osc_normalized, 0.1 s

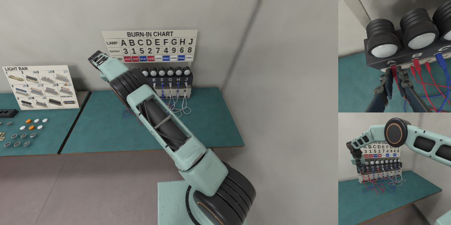R 710 410 169, 48 -2 -88, -2 -100 1, 11. Camera -5 130 708, 64 -4 -77, -6 -100 0

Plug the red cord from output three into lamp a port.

[0.008, 0.000, 0.000, 0.000, 0.000, 0.000, 0.92]
